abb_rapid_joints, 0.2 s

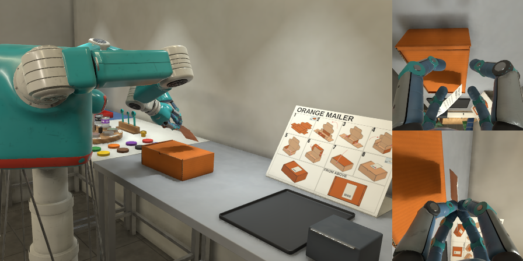R joints 101 3 -94 95 31 -71 152, 432 183 185, 75 40 -53, 66 -45 60, 3, tips 0 -8 123, 8 0 123, 0 8 123, -9 0 123. L joints 74 91 -82 113 108 -55 -76, 427 350 166, 16 -33 -93, 34 90 -26, 50, tips 0 32 123, 31 0 123, 0 -31 123, -31 0 123. Torso joints 504. Base. Camera 131 -1082 448, 28 94 -21, 96 -28 4
T_ROB_R: MoveAbsJ [100.7,3.3,-94.1,95.1,31.0,-71.0,151.7], vmax, fine, tool0;
T_ROB_R: g_MoveTo 3.2;
T_ROB_R: Set_thumb [0.0,-8.3,123.0];
T_ROB_R: Set_index [8.2,0.0,123.1];
T_ROB_R: Set_middle [0.0,8.3,122.9];
T_ROB_R: Set_ring [-8.6,0.0,123.3];
T_ROB_L: MoveAbsJ [73.7,90.9,-82.1,113.4,107.6,-54.5,-76.3], vmax, fine, tool0;
T_ROB_L: g_MoveTo 49.8;
T_ROB_L: Set_thumb [0.0,31.8,122.7];
T_ROB_L: Set_index [31.1,0.0,122.8];
T_ROB_L: Set_middle [0.0,-31.4,122.9];
T_ROB_L: Set_ring [-31.3,0.0,122.9];
Set_torso [504.4];
Set_base [0.0,0.0,0.0];

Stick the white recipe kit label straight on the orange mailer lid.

T_ROB_R: MoveAbsJ [99.5,2.9,-95.0,95.1,28.9,-71.3,152.7], vmax, fine, tool0;
T_ROB_R: g_MoveTo 0.0;
T_ROB_R: Set_thumb [0.0,-6.9,122.1];
T_ROB_R: Set_index [5.8,0.0,122.2];
T_ROB_R: Set_middle [0.0,5.9,121.6];
T_ROB_R: Set_ring [-5.6,0.0,121.3];
T_ROB_L: MoveAbsJ [75.0,88.2,-82.4,113.4,104.9,-56.2,-72.3], vmax, fine, tool0;
T_ROB_L: g_MoveTo 50.2;
T_ROB_L: Set_thumb [0.0,31.9,122.7];
T_ROB_L: Set_index [31.4,0.0,122.9];
T_ROB_L: Set_middle [0.0,-31.8,123.0];
T_ROB_L: Set_ring [-31.6,0.0,123.0];
